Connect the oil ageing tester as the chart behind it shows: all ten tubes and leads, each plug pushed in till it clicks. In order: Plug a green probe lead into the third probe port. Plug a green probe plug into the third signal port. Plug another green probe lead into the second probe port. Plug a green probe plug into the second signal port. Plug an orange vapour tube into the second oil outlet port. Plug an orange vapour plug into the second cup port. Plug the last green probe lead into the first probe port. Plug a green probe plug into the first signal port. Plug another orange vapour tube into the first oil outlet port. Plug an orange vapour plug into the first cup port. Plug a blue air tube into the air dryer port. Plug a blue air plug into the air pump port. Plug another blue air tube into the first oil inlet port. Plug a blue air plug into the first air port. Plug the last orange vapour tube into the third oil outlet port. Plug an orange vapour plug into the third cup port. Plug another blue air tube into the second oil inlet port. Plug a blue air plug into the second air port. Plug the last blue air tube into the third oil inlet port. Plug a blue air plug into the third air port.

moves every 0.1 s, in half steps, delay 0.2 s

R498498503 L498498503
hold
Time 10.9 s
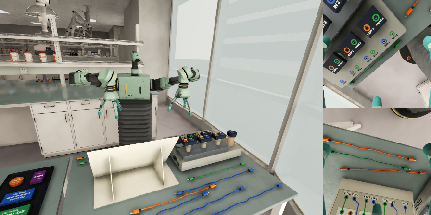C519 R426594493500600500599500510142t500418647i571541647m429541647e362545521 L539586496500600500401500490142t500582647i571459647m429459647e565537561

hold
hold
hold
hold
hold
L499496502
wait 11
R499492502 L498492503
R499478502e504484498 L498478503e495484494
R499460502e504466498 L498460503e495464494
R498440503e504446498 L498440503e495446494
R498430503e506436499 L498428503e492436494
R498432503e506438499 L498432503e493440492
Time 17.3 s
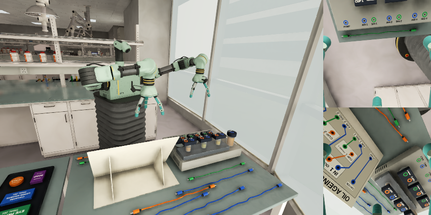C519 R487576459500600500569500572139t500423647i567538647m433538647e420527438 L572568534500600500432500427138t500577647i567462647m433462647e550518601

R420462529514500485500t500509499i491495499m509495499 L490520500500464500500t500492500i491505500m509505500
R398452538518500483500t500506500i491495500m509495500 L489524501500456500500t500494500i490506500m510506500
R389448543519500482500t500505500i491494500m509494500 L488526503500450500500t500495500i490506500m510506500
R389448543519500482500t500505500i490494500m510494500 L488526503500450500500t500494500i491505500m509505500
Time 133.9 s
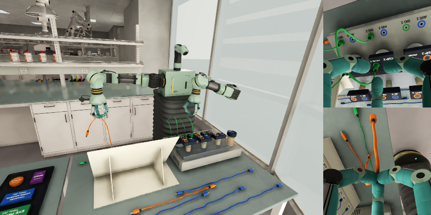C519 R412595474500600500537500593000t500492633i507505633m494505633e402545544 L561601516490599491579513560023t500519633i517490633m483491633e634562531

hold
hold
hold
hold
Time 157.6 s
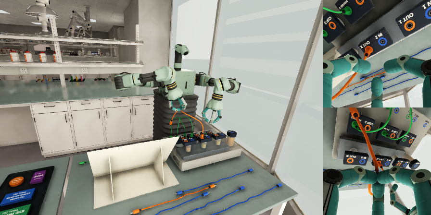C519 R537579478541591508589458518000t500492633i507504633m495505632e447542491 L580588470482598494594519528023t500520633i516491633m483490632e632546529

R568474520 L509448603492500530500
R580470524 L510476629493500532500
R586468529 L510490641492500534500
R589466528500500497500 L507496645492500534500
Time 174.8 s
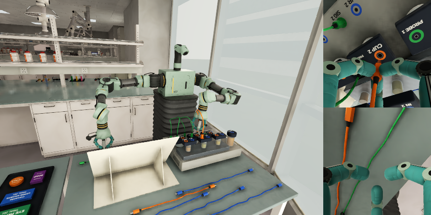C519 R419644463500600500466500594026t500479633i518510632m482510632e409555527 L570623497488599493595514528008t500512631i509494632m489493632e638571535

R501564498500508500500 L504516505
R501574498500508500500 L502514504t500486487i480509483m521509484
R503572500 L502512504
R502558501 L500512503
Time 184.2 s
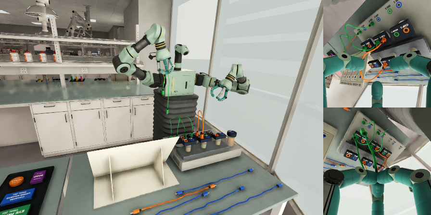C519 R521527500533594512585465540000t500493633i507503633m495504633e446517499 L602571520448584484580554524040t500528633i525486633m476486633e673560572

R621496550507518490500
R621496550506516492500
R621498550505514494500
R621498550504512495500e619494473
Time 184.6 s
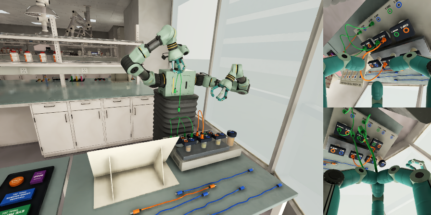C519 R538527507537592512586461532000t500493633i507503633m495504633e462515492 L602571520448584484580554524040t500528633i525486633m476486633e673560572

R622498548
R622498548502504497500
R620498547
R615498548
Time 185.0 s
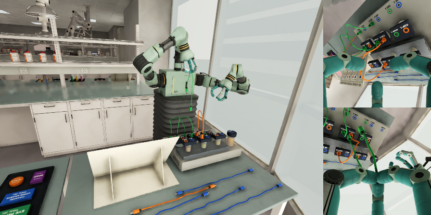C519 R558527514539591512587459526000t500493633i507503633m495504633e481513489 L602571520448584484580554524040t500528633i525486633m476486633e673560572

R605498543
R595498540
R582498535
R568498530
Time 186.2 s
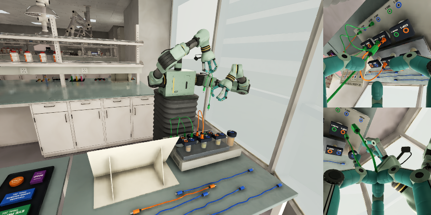C519 R590527526540591512587458526000t500493633i507503633m495504633e511508494 L602571520448584484580554524040t500528633i525486633m476486633e673560572

hold
hold
R493498502
R492500501 L494498501
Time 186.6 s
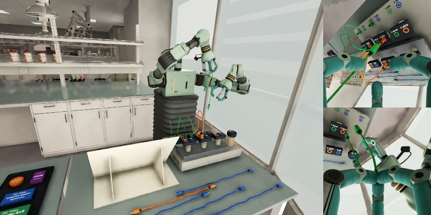C519 R590527526540591512587458526000t500493633i507503633m495504633e511508494 L602571520448584484580554524040t500528633i525486633m476486633e673560572

hold
hold
hold
hold
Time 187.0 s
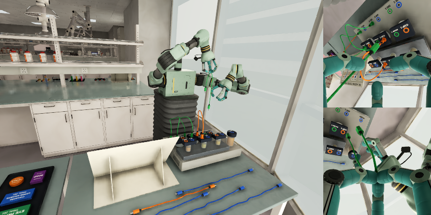C519 R590527526540591512587458526000t500493633i507503633m495504633e511508494 L602571520448584484580554524040t500528633i525486633m476486633e673560571

L492504501t500499500i499501500m501501500
L484514501502502501500
L468532498503502500500
L458548498
L451554498504500498500
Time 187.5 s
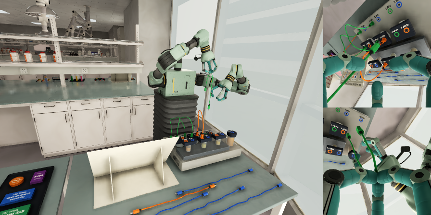C519 R590527526540591512587458526000t500493633i507503633m495504633e511508494 L601573520448584484580555524038t500527633i524487632m476487633e672562571

L452554496503500500500
L458546495
L464540495
L472528496
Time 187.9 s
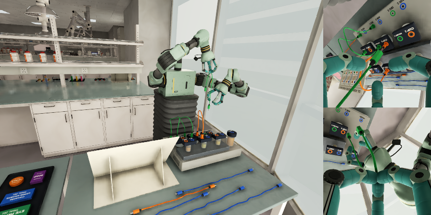C519 R589527526540591512587458526000t500493633i507503633m495504633e511508494 L593582519448584486581554525038t500527633i524487632m477487633e669568567

L480520497
hold
hold
hold
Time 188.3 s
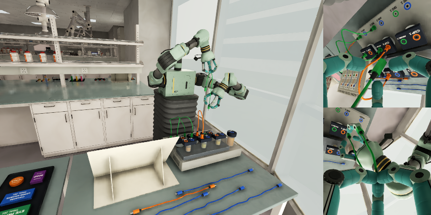C519 R590527526540591512587458526000t500493633i507503633m495504633e511508494 L590586518448584486581554525038t500527633i524487632m477487633e668571565

L496498502
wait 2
L496500502t500495500i496502500m505502500
L495500504
Li496502500m505502500
Lt500497500i496502500m505503500
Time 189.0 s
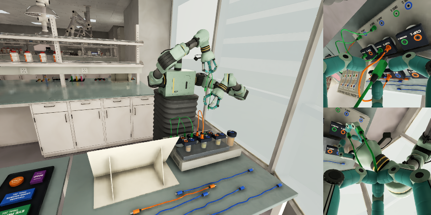C519 R590527526540591512587458526000t500493633i507503633m495504633e511508494 L590587518448584486581554525031t500523633i521488633m480488633e667571565

Lt500497500i496502500m504503500
Lt500497500i496502500m504503500
Lt500496500i496502500m505503500
Lt500496500i496502500m505503500
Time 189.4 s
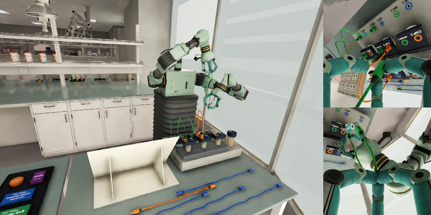C519 R590527526540591512587458526000t500493633i507503633m495504633e511508494 L589587518448584486581554525023t500520633i517490633m484491633e667571565

Lt500496500i496503500m505503500
Lt500496500i496503500m505503500
Lt500495500i499500500m501500500
Lt500498498i496502497m505502496
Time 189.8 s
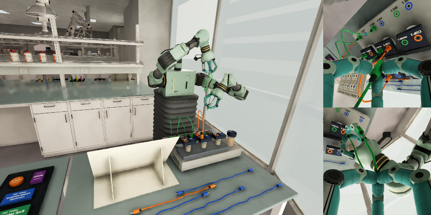C519 R590527526540591512587458526000t500493633i507503633m495504633e511508494 L589587518448584486581554525013t500516633i513493633m489494633e667571565

Lt500492494i487507490m513507489
Lt500487489i480511482m520512481
Lt500485488i479511481m521512480
Li480510483m520511482
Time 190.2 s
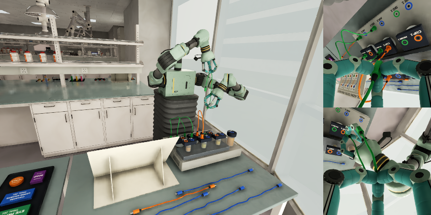C519 R590527526540591512587458526000t500493633i507503633m495504633e511508494 L590587518448584486581554525008t500513632i512494631m491495632e667571565

R493502500 L497502500501500498500
R487514497500502500500 L498508496503500492500
R476534489 L498522486505500484500
R462560481500504500500 L498536476506500472500
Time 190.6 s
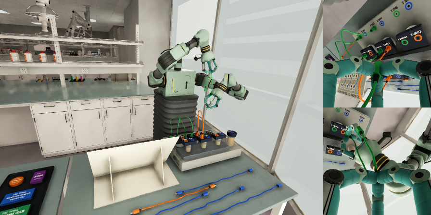C519 R589527526540591512587458526000t500493633i507503633m495504633e511509493 L590587518448584487581554525008t500513632i512494631m491495631e667571565

R449582471 L497548468508500463500
R442596468500504500500 L498556463510500457500
R440602466500504500500 L499562462510500455500
R440604466500504500500 L500570460509498456500
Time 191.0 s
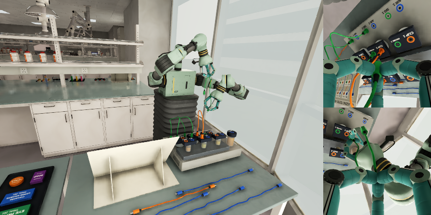C519 R584537523540591511587458524000t500493633i507503633m495504633e504518487 L590594514461591490588540526008t500513632i512495631m491495631e663566557

R442604468500504500500 L501578463507498465500
R440606466500504500500 L498590466504500475500
R442604468500504500500 L491592473503500487500
R442604468500504500500 L478586476500500493500
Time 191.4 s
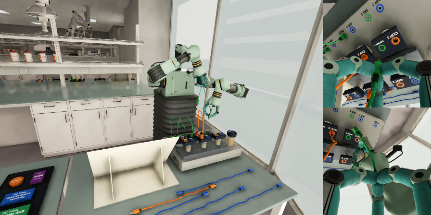C519 R575554517541591510588458522000t500493633i507503633m495505633e493531482 L591606508482598495594518529008t500513632i512495631m491495631e657564549

R442604468500504500500 L472568481
R443606466500504500500 L471546485i479509484
R442604468500504500500 L478526493
R444600467499504502500
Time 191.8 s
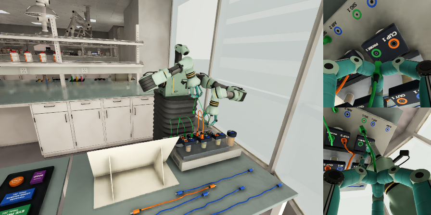C519 R565574510542590509588457520000t500493633i507503633m495505633e480545480 L588620503487599496595514529008t500513632i512495631m491495631e652571546

R451586472499504502500 L494502501
R463566479
R476542489
R489522494
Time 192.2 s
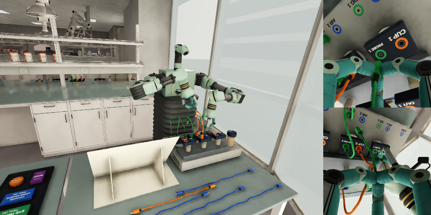C519 R557587505541591508589458518000t500493633i507503633m495505633e468556482 L586622503487599496595514529008t500513632i512494631m491495632e651572545

R496508499 L500498503
Lt500485487m520511483
hold
hold
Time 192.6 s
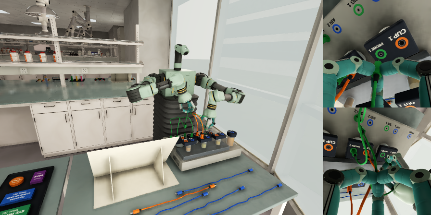C519 R555592504541591508589458518000t500493633i507503633m495505633e465558483 L586622503487599496595514529008t500513632i512494631m491495632e651572545

hold
hold
R503496502 L503496502
R505496504
hold
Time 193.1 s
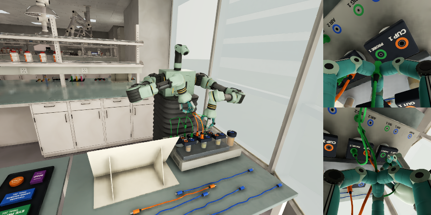C519 R555592504541591508589458518000t500493633i507503633m495505633e466558483 L586622503487599496595514529008t500513632i512494631m491495632e651572545

L500498503
hold
hold
L499504502
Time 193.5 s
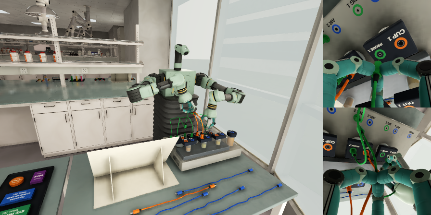C519 R555592504541591508589458518000t500493633i507503633m495505633e466558483 L586622503487599496595514529008t500513632i512494631m491495632e651572545

L500510500
L500516500498500499500
L500518500
L499516502
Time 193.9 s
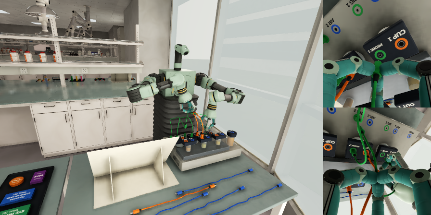C519 R555592504541591508589458518000t500493633i507503633m495505633e466558483 L586624502487599495595514529008t500513632i512494631m491495632e651573545

L499514502t500485486i479508484
L500512503
L500512503
L500510503
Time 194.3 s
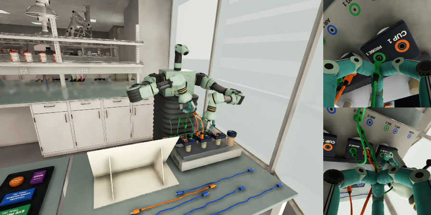C519 R555592504541591508589458518000t500493633i507503633m495505633e466558483 L586627502487599495595514529008t500512632i511494631m491495632e651575546

L500510503
hold
hold
hold
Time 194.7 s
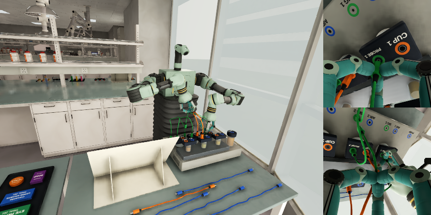C519 R555591504541591508589458518000t500493633i507503633m495505633e466558483 L586628502487599495595514529008t500512631i511494631m491495632e651576546

L499510502
L499518502
L499526502
L499526502
L500524503
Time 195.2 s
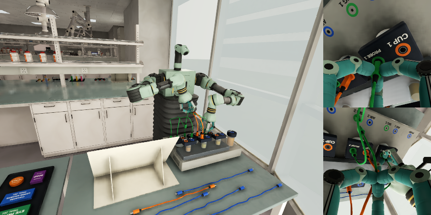C519 R555591504541591508589458518000t500493633i507503633m495505633e466558483 L586629502487599495595514529008t500512631i511493631m491495632e651577546

hold
L499508502t500487491i480512483m521512481
L499502502
L499500502
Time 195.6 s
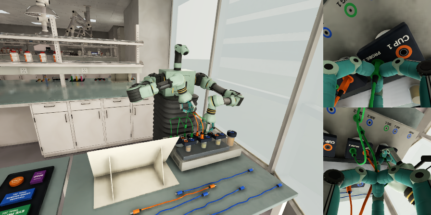C519 R555591504541591508589458518000t500493633i507503633m495505633e466558483 L586630502487599495595514529008t500512630i511493631m491495632e650578547

hold
hold
hold
L500500503t500492495i489506492m511506491
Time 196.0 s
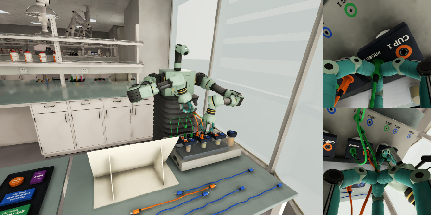C519 R555592504541591508589458518000t500493633i507503633m495505633e466558483 L586630502487599495595514529008t500513631i511494631m491495632e650577546

L500498503t500500499i499500500m501500500
Lt500502500i501499500m499499500
L500498503t500503500i502498500m498499500
L500492503t500504500i503498500m497498500
L500484503t500504500i504497500m494496500
L505470504t500503501i503498501
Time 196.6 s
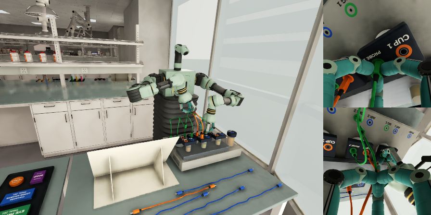C519 R555592504541591508589458518000t500493633i507503633m495505633e466558483 L586630502487599495595514529013t500515631i513493631m489494632e650577546

L512458507
L530448513
L546442515
L554432519
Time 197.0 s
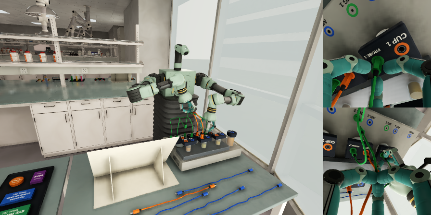C519 R555592504541591508589458518000t500493633i507503633m495505633e466558483 L587626503487599495595514529022t500519632i517491632m484491632e652574547

L548418517500500503500
R504496505 L531394512500500507500
R507494508 L515378509497500513500
R514488511 L505376514495502519500
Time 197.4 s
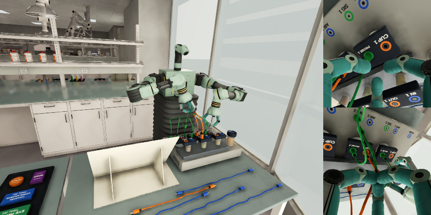C519 R555592504541591508589458518000t500493633i507503633m495505633e466558483 L595615505487599495595514529022t500519632i517491632m484490632e658566551

R523482515 L498390526493502525500
R535476520 L494422551491502531500
R546470525 L490454573489500537500
R555466530 L486482593488500541500
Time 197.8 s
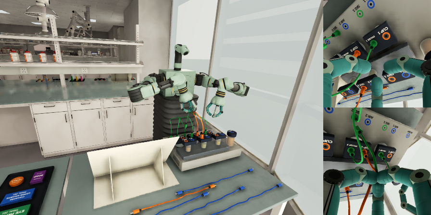C519 R558590505541591508589458518000t500493633i507503633m495505633e471556482 L596596507476597492593525528022t500519632i517491632m484490632e663560555

R560462534 L486496597490500543500
R564460534 L487502583490500535500
R563462533 L488502561495500526500
R558462532500500497500 L490500535496500515500
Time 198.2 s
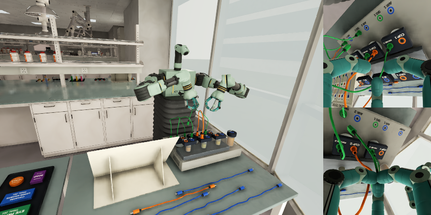C519 R566585510541591508589458518000t500493633i507503633m495505633e482552480 L593593521456589486585546525022t500519632i517491632m484490632e670571570

R554466529
R545470524
R537474521
R525480517
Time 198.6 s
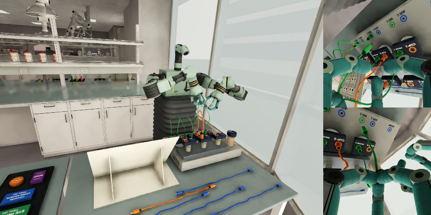C519 R577579515542591508589458518000t500493633i507503633m495505633e494548480 L592593526448584484580554524022t500519632i517491632m484490632e671575575

R516486512
R507492508
hold
hold
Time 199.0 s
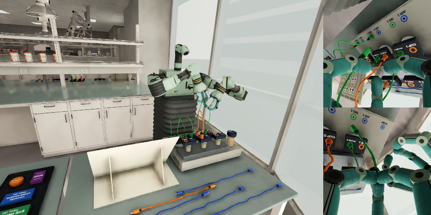C519 R581577517542590508589457518000t500493633i507503633m495505633e499546480 L592593526448584484580554524022t500519632i517491632m484490632e671575575

hold
hold
hold
R494498501 L494498501
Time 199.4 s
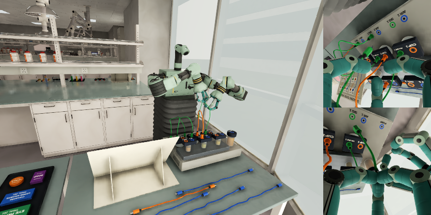C519 R581577517542590508589457518000t500493633i507503633m495505633e499546480 L592593526448584484580554524022t500519632i517491632m484490632e671575575

hold
hold
hold
hold
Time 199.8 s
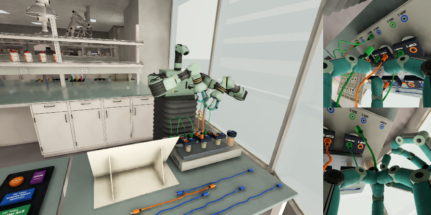C519 R581577517542590508589457518000t500493633i507503633m495505633e499546480 L592593526448584484580554524022t500519632i517491632m484490632e671575574

hold
L490504500t500508500i507496500m493496500
L478512499500500503500
L461528495502502504500
L445540493
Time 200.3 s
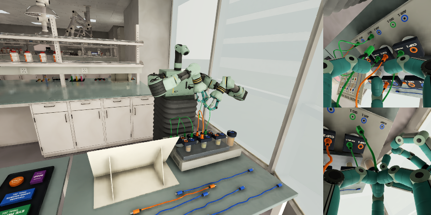C519 R581577517542590508589457518000t500493633i507503633m495505633e499546480 L591593526448584484580554524030t500523632i520489632m481489632e671575574

L438546492502502504500
L439546491502500504500
L448544493
L458538493
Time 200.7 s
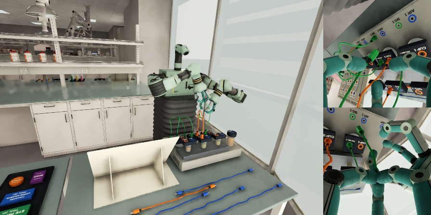C519 R581577517542590508589457518000t500493633i507503633m495505633e499546480 L583600525446583486579556524038t500527632i524487632m477486632e666582569

L469530494
L478520496
hold
hold
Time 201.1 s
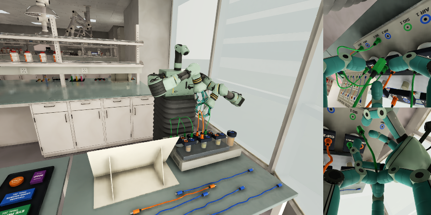C519 R581577517542590508589457518000t500493633i507503633m495505633e499546480 L577607523445582486579557525038t500527632i524487632m477486632e663586566

hold
hold
L496500502t500494500i496502500m504502500
L494502501
L493504500t500495500i496502500m504502500
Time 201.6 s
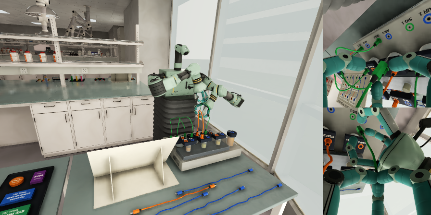C519 R581577517542590508589457518000t500493633i507503633m495505633e499546480 L576607523445582486579557525036t500526632i523487632m477487632e662587566

Lt500497500i496502500m504502500
L497500500i496502500m504503500
Lt500497500i496502500m504503500
Lt500497500i496502500m504503500
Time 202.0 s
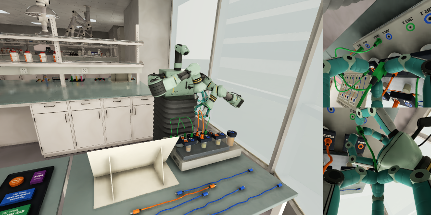C519 R581577517542590508589457518000t500493633i507503633m495505633e499546480 L575608523445582486579557524024t500520632i517490632m483490632e662587565

Lt500496500i496502500m504502500
Lt500496500i496502500m504502500
Lt500496500i496502500m504502500
Lt500496500i496503500m504502500
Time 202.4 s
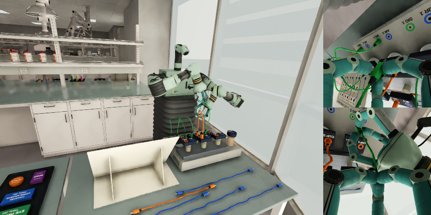C519 R581577517542590508589457518000t500493633i507503633m495505633e499546480 L575608523445582486579557525015t500516632i513492633m487492632e662587566

Lt500498500i500500499m499500500
Lt500495496i492504493m508505493
Lt500490491i484508486m517510485
Lt500486488i479511482m522512480
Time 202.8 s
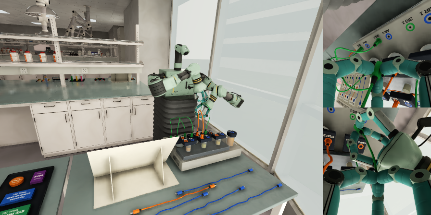C519 R581577517542590508589457518000t500493633i507503633m495505633e499546480 L575608523445582486579557525009t500513632i511494631m489494631e662587565

Li481510484m520511483
Lm519510484
Rt500515487i480489481m518488480 Lt500488491i482509487m518509486
Rt500503494i493497490m506495490 Lt500491493i486507491m514507490
Rt500489499i508506498m490504498
